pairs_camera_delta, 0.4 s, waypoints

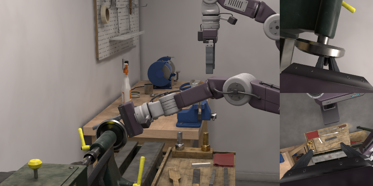R 257 -91 1654, 2 98 19, -21 19 -96, 110. L -142 129 1537, -93 34 12, -36 -93 -11, 17. Camera 646, -2 -98 -19

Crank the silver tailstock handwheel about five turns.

R: position x=-1 y=+0 z=+1 | L: position x=+9 y=+43 z=+7 rotation rx=+0.0 ry=+0.3 rz=+0.1 grip=-4
